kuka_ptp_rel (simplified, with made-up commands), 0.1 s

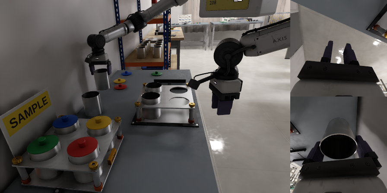R joints 43 51 -53 73 64 -80 -29, 543 -452 161, 0 0 -100, 70 -72 0, 88. L joints 69 50 -100 105 69 -69 26, 460 252 178, 0 0 -100, -56 -83 0, 32. Torso joints 537. Base. Camera 951 528 471, -53 -74 -42, -79 60 -5

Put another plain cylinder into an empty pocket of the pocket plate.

R: PTP_REL {A1 -0.19, A2 1.77, A3 -0.46, A4 6.48, A5 0.67, A6 -1.62, A7 4.79}
R: GRIP(76.0)
L: PTP_REL {A1 0.02, A2 0.07, A3 -0.01, A4 0.09, A5 0.00, A6 -0.03, A7 0.01}
